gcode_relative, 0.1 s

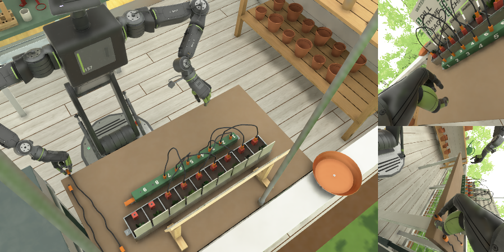R 325 -335 810, 58 -2 -81, 2 100 -1, 1, tips 15 35 124, 16 58 126, 6 44 65, -10 41 57, -21 40 52. L 404 359 921, 7 15 -99, -96 -25 -11, 12, tips 15 -27 124, 15 -66 126, 7 -43 74, -10 -40 66, -22 -39 60. Base. Camera 1132 -247 2206, -43 31 -85, 56 83 3

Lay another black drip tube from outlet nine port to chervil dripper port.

T1 G91 G1 X1.4 Y1.4 Z10.0 A0.0 B0.0 C0.0 S0.0
T2 G91 G1 X0.0 Y0.0 Z0.0 A0.0 B0.0 C0.0 S12.8
